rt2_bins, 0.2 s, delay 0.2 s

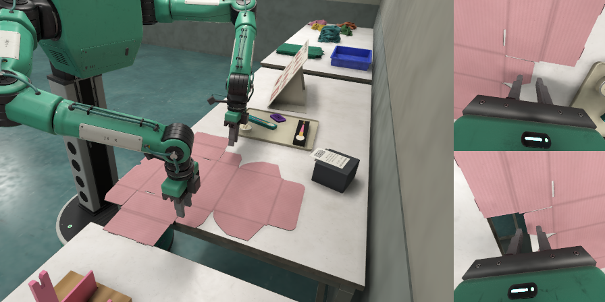R 707 -251 860, -2 10 -99, -24 96 10, 30. L 608 132 857, 2 -9 -100, -26 96 -9, 30. Base. Camera 1131 -714 1422, -46 72 -52, 82 57 5

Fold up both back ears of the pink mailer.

0 128 128 106 128 128 128 186 127 128 109 128 128 128 186 128 128 128
